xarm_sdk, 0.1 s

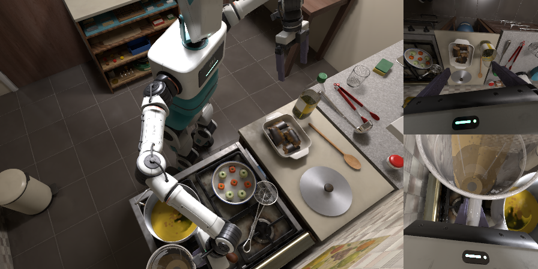R 446 -644 996, -24 -38 -90, -83 55 -1, 17. L 439 134 1231, 36 -11 -93, 31 95 0, 128. Base. Camera 492 -654 1978, -25 41 -88, 86 51 -1
right.set_servo_cartesian([445.7, -644.3, 996.0, -179.4, -26.4, -123.9])
right.set_gripper_position(112)
left.set_servo_cartesian([439.4, 134.5, 1230.9, 180.0, 21.9, 162.1])
left.set_gripper_position(850)
base.move(0.0, 0.0, 0.0)

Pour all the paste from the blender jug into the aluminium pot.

right.set_servo_cartesian([444.9, -643.8, 992.3, -179.0, -26.8, -124.0])
right.set_gripper_position(298)
left.set_servo_cartesian([439.1, 134.7, 1230.8, 180.0, 21.9, 162.1])
base.move(0.1, -0.1, 0.0)
